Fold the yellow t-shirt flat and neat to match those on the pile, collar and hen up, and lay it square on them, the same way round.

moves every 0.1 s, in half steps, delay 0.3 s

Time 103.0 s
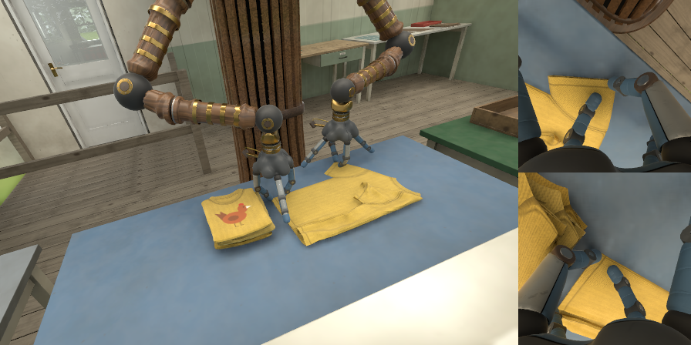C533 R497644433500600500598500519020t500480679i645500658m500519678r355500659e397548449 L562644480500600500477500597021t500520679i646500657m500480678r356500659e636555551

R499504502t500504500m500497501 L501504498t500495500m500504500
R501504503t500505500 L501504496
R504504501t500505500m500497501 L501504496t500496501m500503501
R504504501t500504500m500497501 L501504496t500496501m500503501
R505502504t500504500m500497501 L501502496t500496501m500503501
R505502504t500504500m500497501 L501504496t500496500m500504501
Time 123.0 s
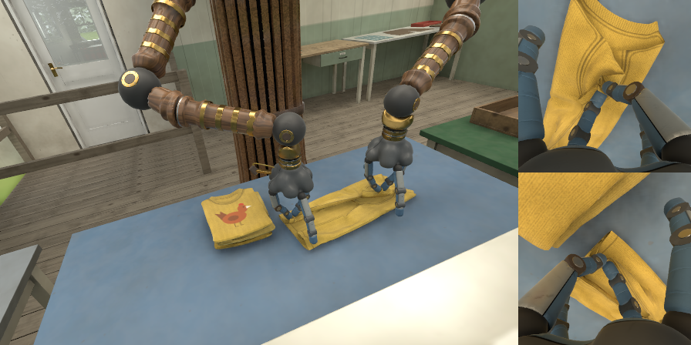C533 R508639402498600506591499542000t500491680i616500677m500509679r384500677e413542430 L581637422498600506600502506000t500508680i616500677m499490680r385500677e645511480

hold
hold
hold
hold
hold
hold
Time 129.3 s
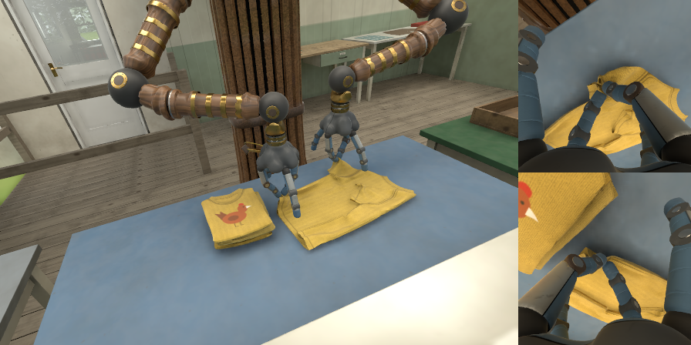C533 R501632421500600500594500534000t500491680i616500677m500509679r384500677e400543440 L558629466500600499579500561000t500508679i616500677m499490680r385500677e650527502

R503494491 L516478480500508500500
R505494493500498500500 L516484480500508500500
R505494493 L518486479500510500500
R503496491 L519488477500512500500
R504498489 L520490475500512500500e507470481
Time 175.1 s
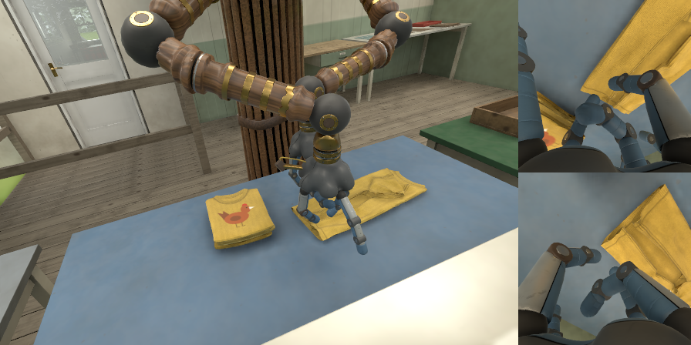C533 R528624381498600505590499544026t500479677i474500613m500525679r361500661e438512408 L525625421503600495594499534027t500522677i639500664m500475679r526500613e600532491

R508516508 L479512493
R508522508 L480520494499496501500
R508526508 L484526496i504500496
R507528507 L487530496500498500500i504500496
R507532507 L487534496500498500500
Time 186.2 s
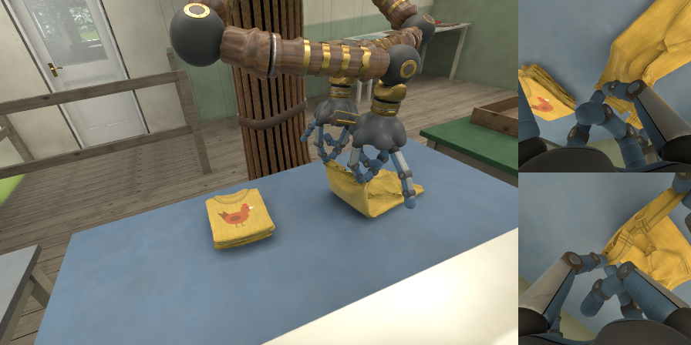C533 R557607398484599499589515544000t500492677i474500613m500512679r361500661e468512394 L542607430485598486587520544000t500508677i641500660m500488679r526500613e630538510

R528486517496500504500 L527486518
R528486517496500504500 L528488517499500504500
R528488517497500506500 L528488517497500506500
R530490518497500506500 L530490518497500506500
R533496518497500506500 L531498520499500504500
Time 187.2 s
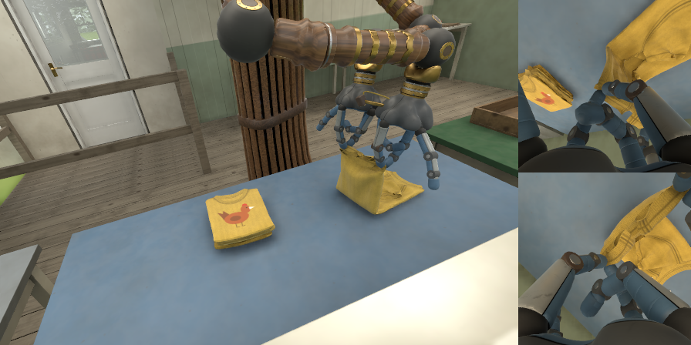C533 R573602405474596493587527542000t500492677i474500613m500512679r361500661e492512391 L557602438476595481585530543000t500508677i641500660m500488679r526500613e645540527

R516506510 L514506511
hold
L499498501
hold
hold
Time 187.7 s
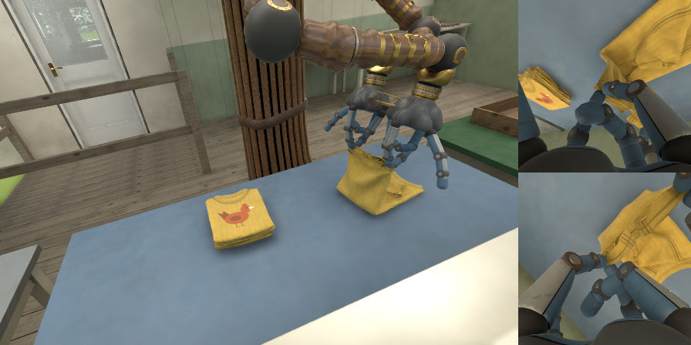C533 R580605409469595491585532542000t500492677i474500613m500512679r361500661e502514392 L564605441472594479584535543000t500508677i641500660m500488679r526500613e649543536

hold
R503496506 L504498504
hold
hold
hold
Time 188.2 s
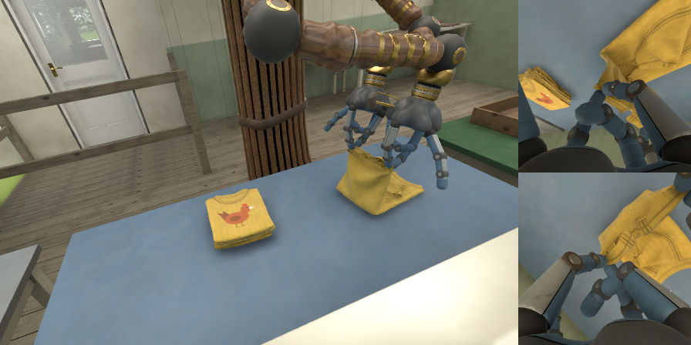C533 R579605408470595491585531542000t500492677i474500613m500512679r361500661e502514392 L564605441472594479584534543000t500508677i641500660m500488679r526500613e649543536

hold
hold
R501500504 L503500506
R513506510499500504500 L513506510497500503500
R524512516497500508500 L524512516496500507500
R531514517496500510500 L530516518496500507500
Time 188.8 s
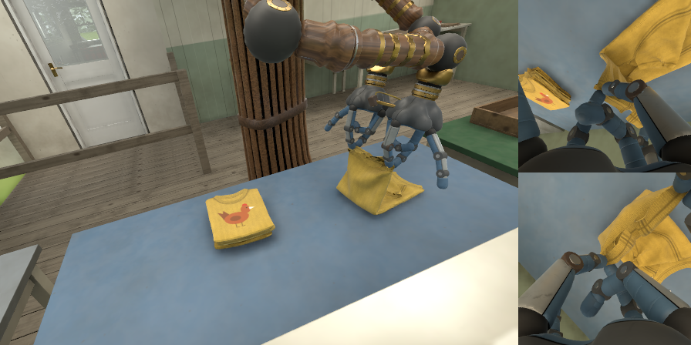C533 R580605409470595491585531542000t500492677i474500613m500512679r361500661e502514392 L564605441472594479584534543000t500508677i641500660m500488679r526500613e649543536

R531516517494500508500 L530516518496500507500
R528516517494500508500 L527516518496500507500
R527516516494500508500 L525518517497500508500
R527516516494500508500 L524518516497500508500
R527518516494500508500 L527518516496500507500
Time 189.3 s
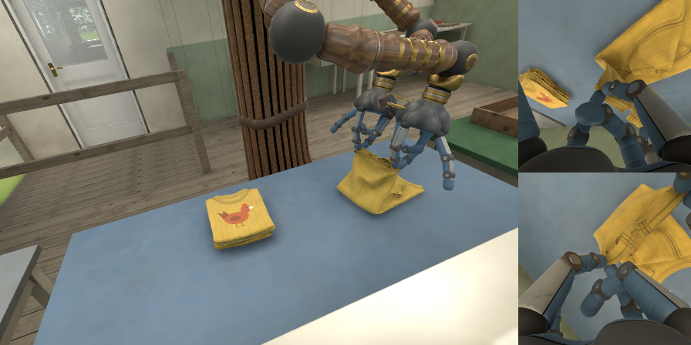C533 R586609412463592488583539541000t500492677i474500613m500512679r361500661e514516395 L571609444467591476581541541000t500508677i641500660m500488679r526500613e652545546

R525518517494500508500 L527518516496500507500
R525518517496500507500e557504523 L525520517496500507500
R527520516496500507500 L527520516496500507500
R525520514494500506500 L525522514497500508500
R524520516496498507500 L525522514497500508500
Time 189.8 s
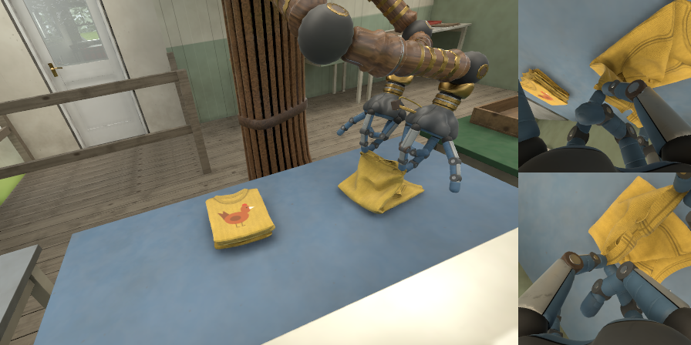C533 R594615416454587484578549538000t500492677i474500613m500512679r361500661e532519401 L578615448459587473578549540000t500508677i641500660m500488679r526500613e654548560

R524520513496498507500 L524520516496500507500e507498530
R523522514496500507500 L523522514496500507500
R523522514496500507500 L523522514496500507500
R521522513494500506500 L520522514496500507500
R520520511496500504500 L520522511496500507500
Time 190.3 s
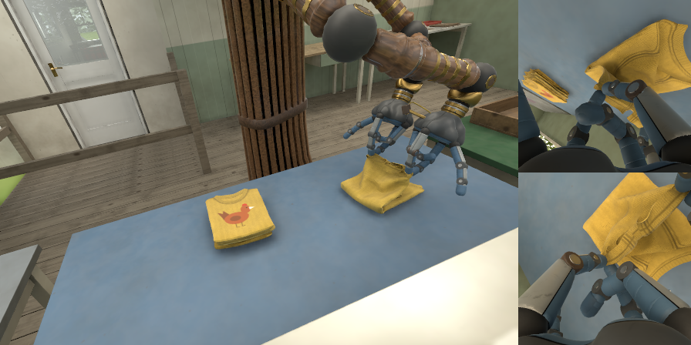C533 R601620419448583481575555537000t500492677i474500613m500512679r361500661e542521407 L585620451454583470574555538000t500508677i641500660m500488679r526500613e655548568

R517520511497500506500 L517522511496500507500
R516520510497500506500 L517522511497500506500
R516522510496498504500 L516520510497500506500
R516522510496498504500 L517522508497500506500
R514522508496500507500 L514522508497500506500
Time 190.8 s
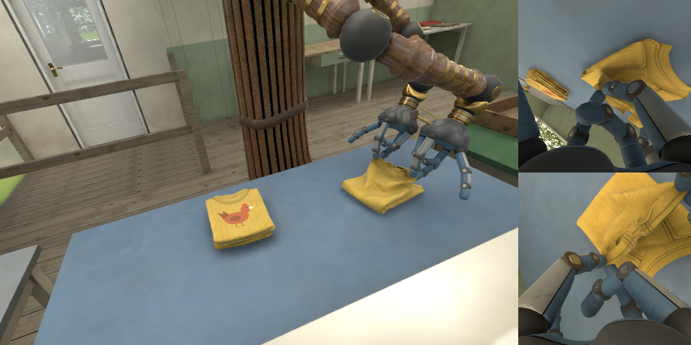C533 R606626422442579478571562535000t500492677i474500613m500512679r361500661e554524417 L590627454448578467570562536000t500508677i641500660m500488679r526500613e654550576

R513520507497500506500 L511520508497500506500
R506510506 L506512506499500504500
R500502503
R497498500499500499500
hold
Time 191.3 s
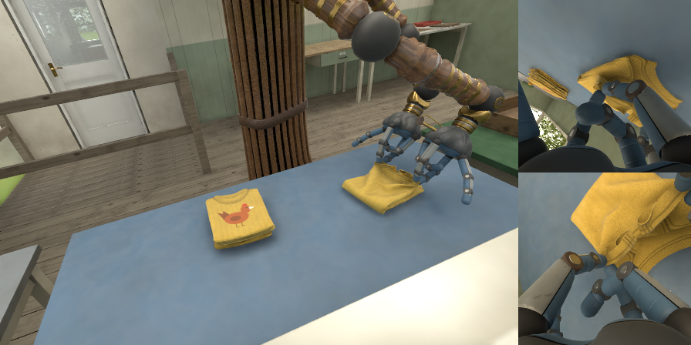C533 R611632424438574476567567533000t500492677i474500613m500512679r361500661e564527429 L595633457443574465566567534000t500508677i641500660m500488679r526500613e652552580

hold
hold
R496498499 L497498500
R494498497 L494500500
hold
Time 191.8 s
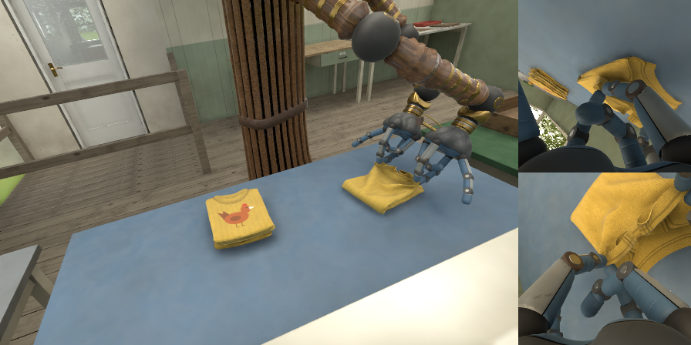C533 R611632424438575476567567533000t500492677i474500613m500512679r361500661e564527429 L595633456443574465566567534000t500508677i641500660m500488679r526500613e652552580

hold
L497498500
hold
hold
hold
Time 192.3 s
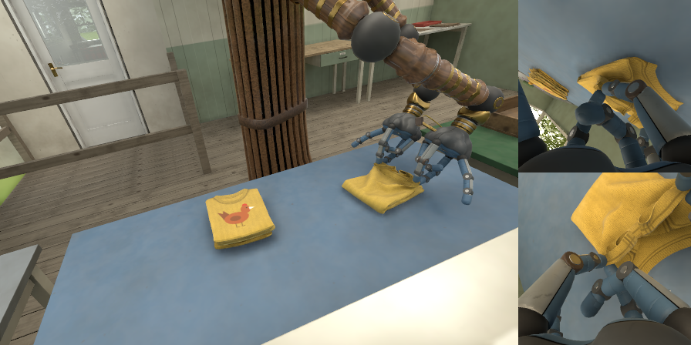C533 R610632424438575476567567533000t500492677i474500613m500512679r361500661e564527429 L594633456443574465566567534000t500508677i641500660m500488679r526500613e652552580

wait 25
R499502501499500501500 L499502501499500501500
R500508503499500504500 L501508501497500503500
R500508503499500504500 L503510503499500504500
R501508501497500503500 L503508503499500504500
R501508501497500503500 L501508501497500503500
R500508503499498504500 L500508503497500503500
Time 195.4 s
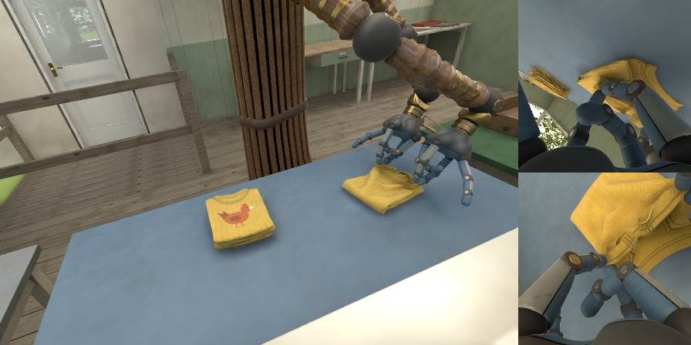C533 R611634424436573475566568532000t500492677i474500613m500512679r361500661e566528432 L595634456442573464565569533000t500508677i641500660m500488679r526500613e651553581

R500508503497498503500 L500510503499500504500
R500508503497500503500 L500508503499500504500
L500504500
hold
hold
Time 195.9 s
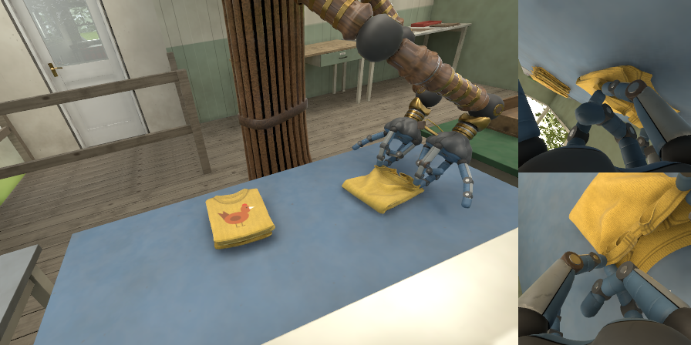C533 R612636424434570473563571531000t500492677i474500613m500512679r361500661e570529438 L595637457439570463562571532000t500508677i641500660m500488679r526500613e650554582

hold
hold
Lt500499498m500502498
Lt500509502m500495500
hold
Lt500509502
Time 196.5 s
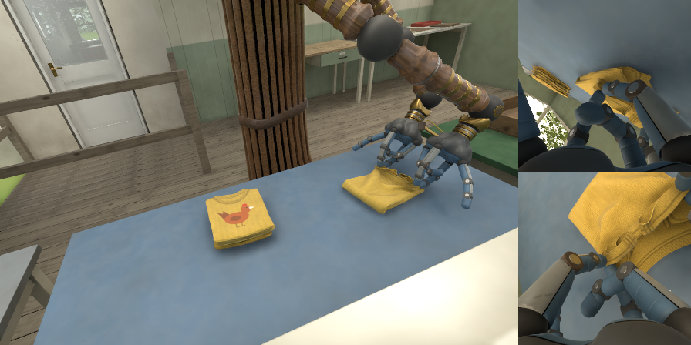C533 R612637424434570473563572531000t500492677i474500613m500512679r361500661e571530440 L596637457439570463562572532000t500508677i641500660m500488679r526500613e649555582

Lt500509501m500495500
Lt500509501m500495500
Lm500495500
Lt500502499m500495500
Lt500499498m500495500
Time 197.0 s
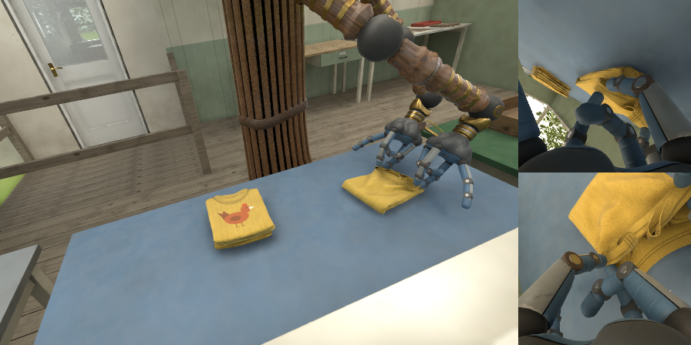C533 R612637424434570473563572531000t500492677i474500613m500512679r361500661e571529440 L596637457439570462562572532018t500520679i641500660m500483679r526500613e649555582

Lt500497497
hold
hold
Lt500499499
Rt500502498m500497498
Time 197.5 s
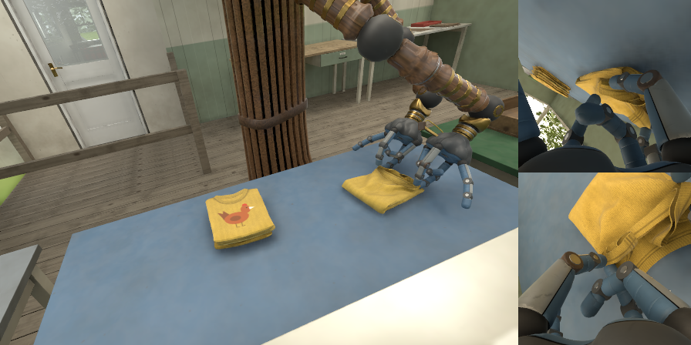C533 R612637424434570473563572530000t500492677i474500613m500512679r361500661e571529440 L596637457439570463562572532027t500522677i641500660m500476679r526500613e649555582

Rt500491502m500505501
hold
Rt500491502m500505501
Rt500491501m500505500
Rt500491501m500505500
Rt500494500m500505500
Rt500499498m500505500
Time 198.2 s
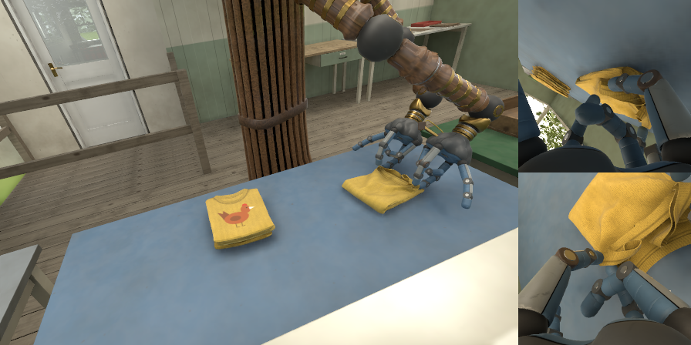C533 R612637424434570473563572531014t500482679i474500613m500516680r361500661e571530440 L596637457439570463562572532026t500521676i641500660m500475679r526500613e649555582

Rt500503497m500505500
hold
Rt500502499m500502500
hold
hold
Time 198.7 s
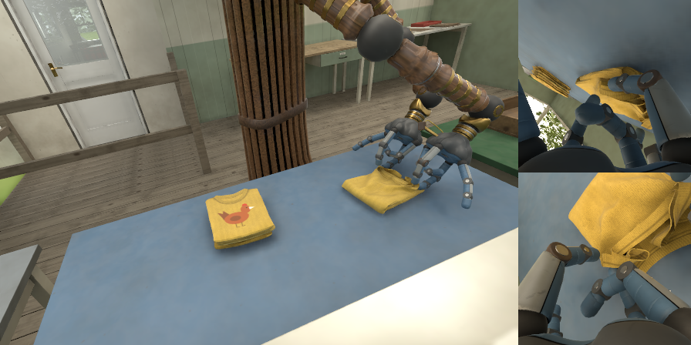C533 R612637424434570473563572530026t500477677i474500613m500523679r361500661e571529440 L596637457439570463562572532026t500521676i641500660m500475679r526500613e649555582

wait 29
R493498499504500493500 L493498499503500492500
R487498496508500483500e460490438 L490498496508500483500
R484496493510500479500 L490496493511500480500
R486496494511500477500 L490496493510500479500
R490496496513500479500 L492496494510500479500
R492496497511500480500 L492498497510500479500e514482458
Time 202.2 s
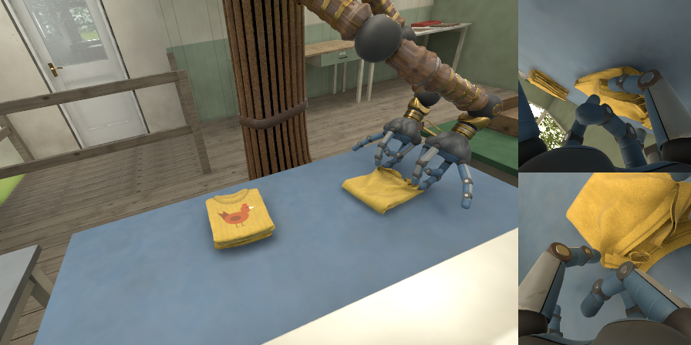C533 R611637424439576476568565533026t500479676i474500613m500525679r361500661e563528429 L595637456444576465567565534026t500521676i641500660m500475679r526500613e652552578

R493496499510502479500 L494496497510500479500e513484456
R492498500510502479500 L496498499510500479500
R490500499511500477500 L494498500511500477500
R493500499514500475500 L496500499513500476500
R494500500516500473500 L496500499513500476500
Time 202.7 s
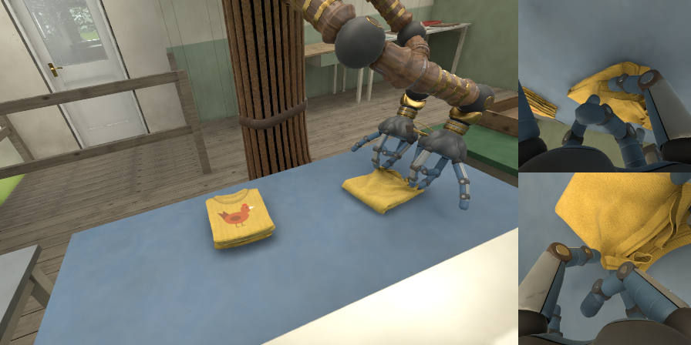C533 R609637423456588484580547539026t500479676i474500613m500525679r361500661e547528415 L594637455461588473579547540026t500521676i641500660m500475679r526500613e655548568

R494500500514500475500 L496500499513500476500
R494500500513500476500e436506479 L496500499511500477500
R496500501510500479500 L497500500508500480500
R499500501506500486500 L500500500504500487500
R501500504504500493500 L503500503503500494500
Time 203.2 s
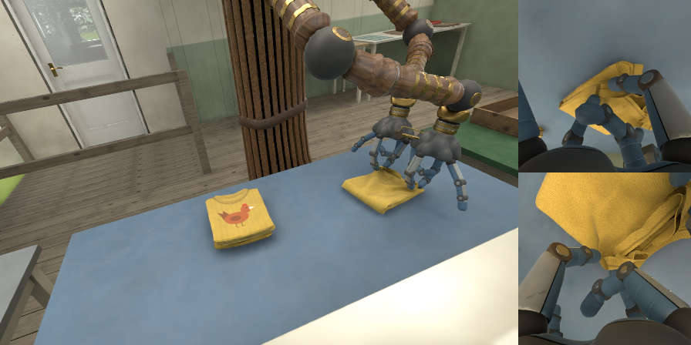C533 R609637423476597494587524543026t500479676i474500613m500525679r361500661e531530408 L594637455479596483586527544026t500521676i641500660m500475679r526500613e655546558

R504500504503500497500 L506500506503500497500
R506500506501500496500 L507500504
R507500507501500496500 L508500506500500497500
R507500507501500496500 L510500507501500496500
R510498507 L510500507
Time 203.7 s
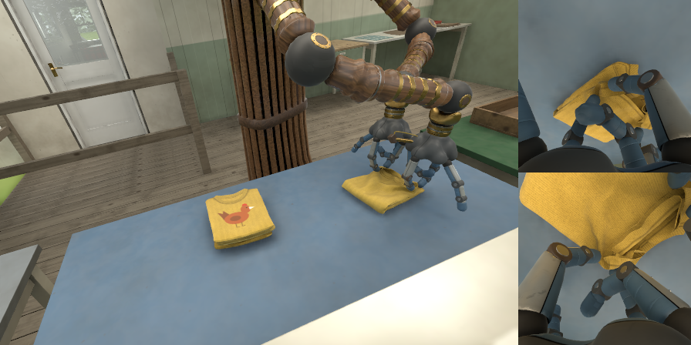C533 R609638423487599500589511544026t500479676i474500613m500525679r361500661e522531406 L595638455489599488588515545026t500521676i641500660m500475679r526500613e654545551

R511498508501500496500 L513500507501500496500
R514500508 L514500508
R516500510501500496500 L516500510503500497500
R517500511 L517500511503500497500
R517500511501500496500 L517500511501500496500
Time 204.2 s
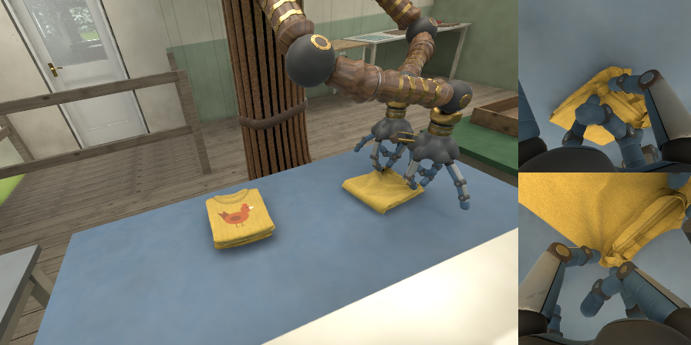C533 R612638425491600502589507544026t500479676i474500613m500525679r361500661e522532407 L598638456492599489589512545026t500521676i641500660m500475679r526500613e655544552

R518498513 L517500511
R520498511501500496500 L518498513500500497500
R521498513501500496500 L521498513501500496500
R524498513501500496500 L524500513
R525498514501500496500 L524500513503500497500
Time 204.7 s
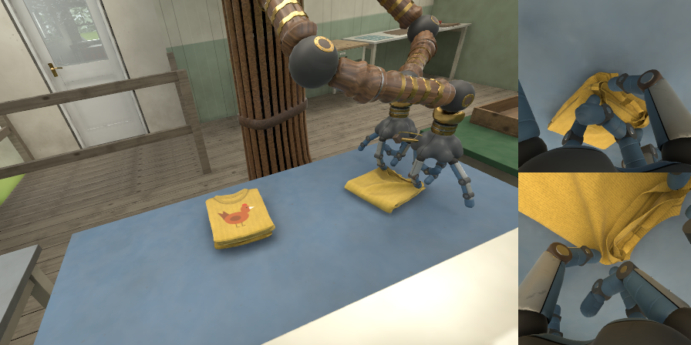C533 R618638428494600503589504545026t500479677i474500613m500525679r361500661e525533408 L603639459495599491589509545026t500521676i641500660m500475679r526500613e657543554

R523498511501500496500e521498507 L523498514
R514498508e516496504 L513498510
Re508498503
hold
hold
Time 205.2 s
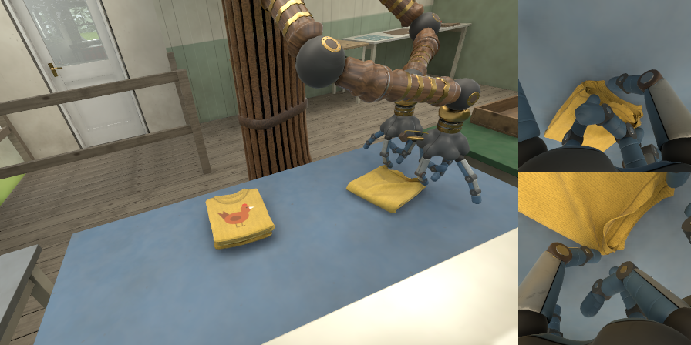C533 R624638430497600505589500545026t500479676i474500613m500525679r361500661e529534410 L609639462497600492589506545026t500521676i641500660m500475679r526500613e659541556

hold
hold
R497488500501498501500 L496490501499498499500
R494480500503494503500 L492482500496494501500
R493478499503494503500 L487482499496492501500
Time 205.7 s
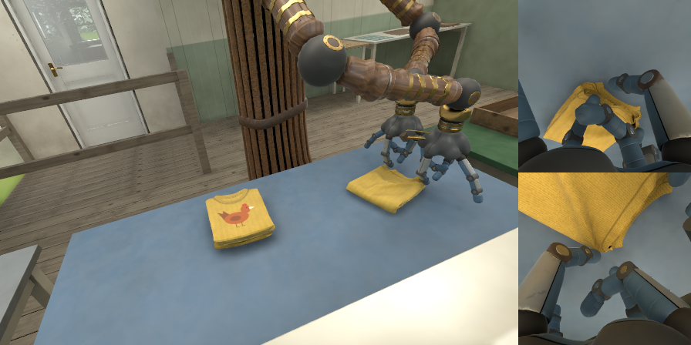C533 R625638431498600505589500545026t500479676i474500613m500525679r361500661e529533410 L610639462497600492589506545026t500521676i641500660m500475679r526500613e660541556

R492482500501494504500 L483486497496492501500
R490490499500492503500 L482492496496492501500
R487496499500492503500 L480496494496492501500e494506497
R480500500500492503500 L476498493496492501500
R475500503500492503500 L473498493496492501500
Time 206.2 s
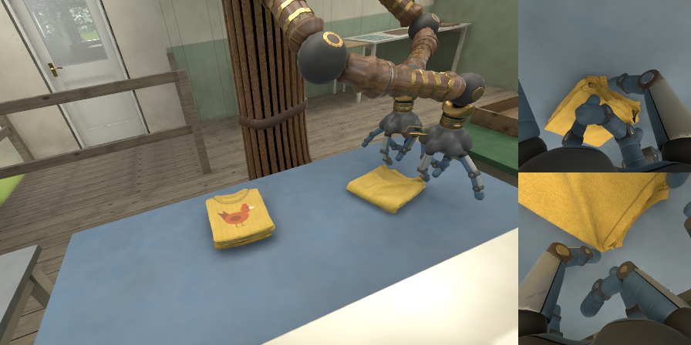C533 R623634430495600506587501549026t500479676i474500613m500525679r361500661e529531408 L607635461497599489586508550026t500521676i641500660m500475679r526500613e658543558

R470500504500492503500 L469498491497492503500
R470498504500492503500 L467498490497494503500
R480500503 L479500493497496500500
hold
R499498501
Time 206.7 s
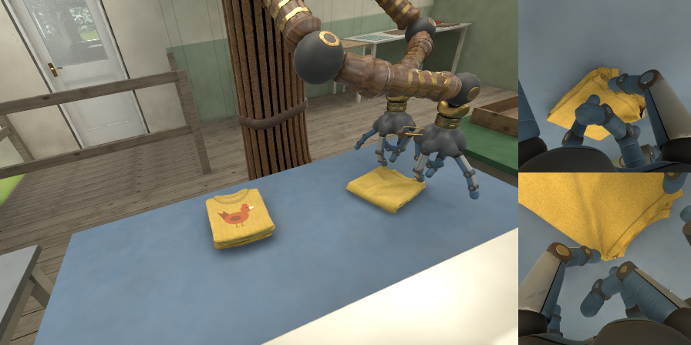C533 R618634430493600506583503555026t500479676i474500613m500525679r361500661e526531407 L601635459496599486582511556026t500521676i641500660m500475679r526500613e656545557

hold
hold
hold
Lt500508501m500495500
hold
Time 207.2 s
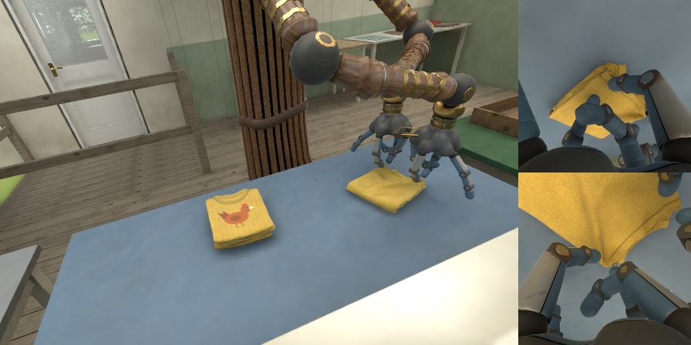C533 R615634430492599506582504557026t500479676i474500613m500525679r361500661e524531406 L598635458496599485581512557026t500521676i641500660m500475679r526500613e654546556

Lm500494500
Lm500496500
hold
hold
hold
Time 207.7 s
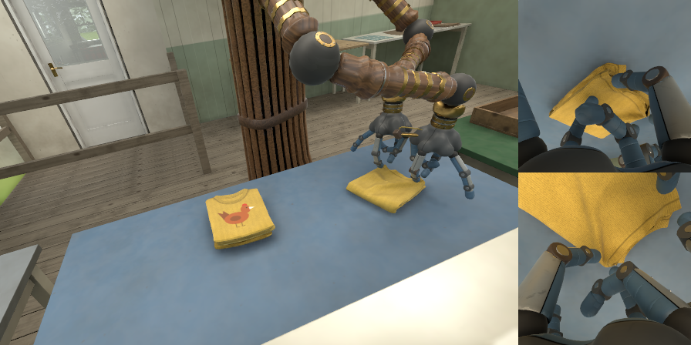C533 R615634430492599506582504557026t500479676i474500613m500525679r361500661e524531406 L598635458496599484581512557040t500529677i641500660m500469679r526500613e654546556

hold
hold
Rt500492500m500505500
hold
Rt500494500m500505500
Rt500499500m500505500
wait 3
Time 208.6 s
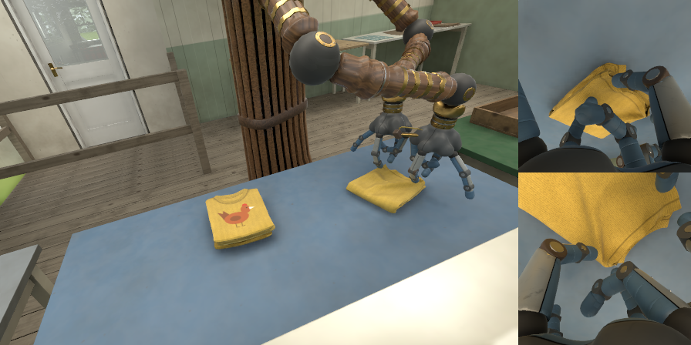C533 R615634430492599506582504557039t500471676i474500613m500529679r361500661e524531406 L598635458496599484581512557041t500529677i641500660m500468679r526500613e654546556

Rt500499500
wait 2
R499504501 L500502503
R499508501 L500506503
R499510501t500500501 L499510501501500499500
R499512501t500499501e511500503 L499512501
R499514501t500498502 L500514503
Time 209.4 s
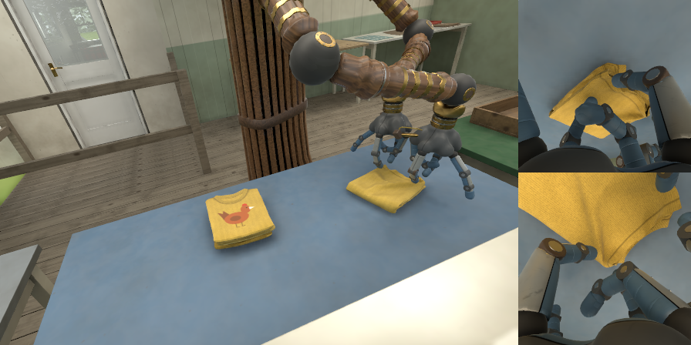C533 R615635430492599506582504557042t500471677i474500613m500532679r361500661e524531407 L598636458496599484581512557041t500529677i641500660m500468679r526500613e654547557

R500514500 L500514503501500499500
R499514501t500498501 L500514503
R499514501 L500514503
R499514501 L500514503500500497500
R499514501 L500512503
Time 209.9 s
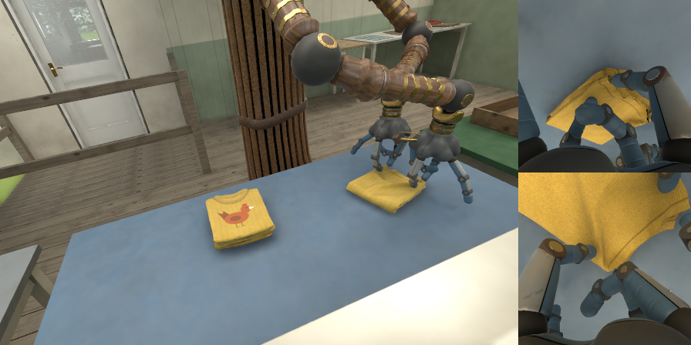C533 R615639430492599506582504557044t500469679i474500613m500532679r361500661e525532408 L598640458497599486581510557041t500529677i641500660m500468679r526500613e653548555

R499512501 L499510501
R499508501 L499508501501500499500
L500506503
R499502501500500500500
Lm501499501
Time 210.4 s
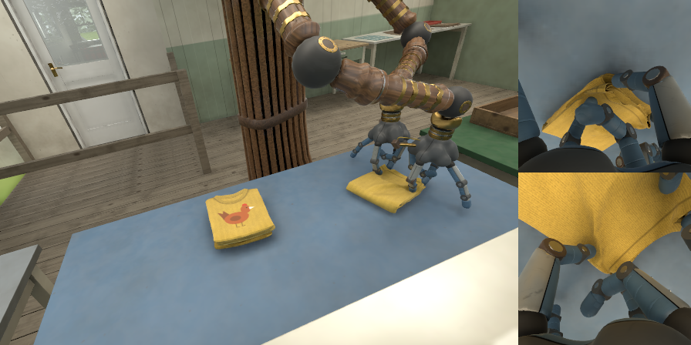C533 R615643430491599506582504557044t500468678i474500613m500532679r361500661e526534409 L599643458499599486581509557041t500529677i641500660m500468678r526500613e651549555

hold
Lt500493501m501505500
hold
Lt500492500
Lt500493499m501505500
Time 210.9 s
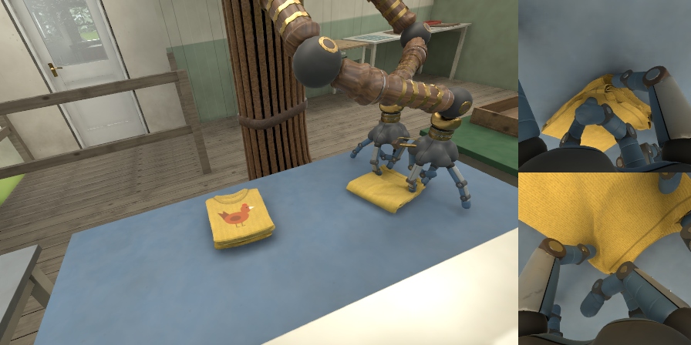C533 R615643430491599506582504557044t500468678i474500613m500532679r361500661e526534409 L599643458499599486581509557041t500529677i641500660m499468678r526500613e651549555

L500502503m501505500
Lm501505500
Lm501505500
Lm501505500
hold
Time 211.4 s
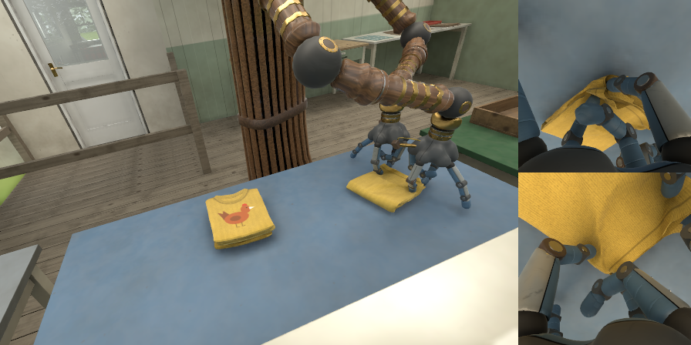C533 R615643430491599506582504557044t500468678i474500613m500532679r361500661e526534409 L599643458499599486581509557023t500517677i641500660m499475678r526500613e652549555

Lm501502501
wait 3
Rt500502501m500498500
Rt500507501m500495500
Rt500507501
Rt500508500m500495500
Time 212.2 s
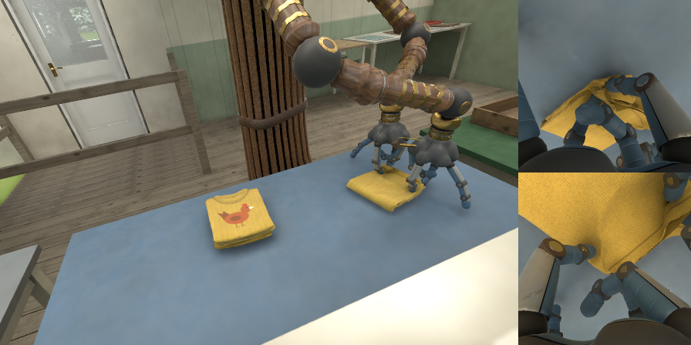C533 R615643430491599506582504557044t500468678i474500613m500532679r361500661e526534409 L599643458499599486581509557017t500517677i641500660m499480678r526500613e652549555

Rt500506500m500495500
Rm500495500
Rt500503499m500495500
Rt500504498m500494499
hold
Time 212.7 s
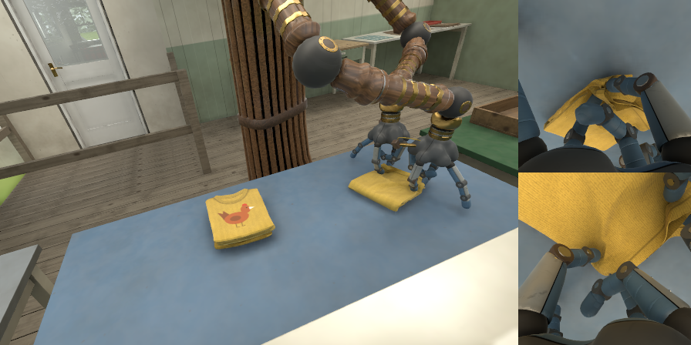C533 R615643430491599505582504557028t500479679i474500613m500526679r361500661e526534409 L599643458499599486581509557017t500517677i641500660m499481678r526500613e652549555

Rt500504498
hold
Rt500502499
hold
Lt500497500m501502501
Lt500494501m501505500
Lt500493501
